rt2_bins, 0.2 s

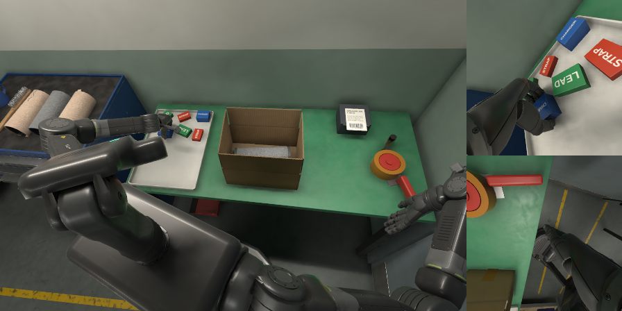R 432 -407 153, 4 90 -43, -22 -42 -88, 27, tips 56 104 75, 26 141 100, 4 150 106, -18 145 98, -40 123 85. L 455 495 21, -7 23 -97, -95 -30 0, 43, tips 16 -16 124, 21 -74 125, 4 -74 125, -13 -73 121, -27 -71 109. Base. Camera -4 -224 945, 42 33 -84, 46 -88 -12

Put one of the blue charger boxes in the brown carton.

0 128 128 128 128 128 128 183 128 128 128 128 128 128 128 128 128 128 128 128 128 128 128 128 128 131 128 128 128 179 128 128 128 128 128 128 128 128 128 128 128 128 128 128 128 128 128 128
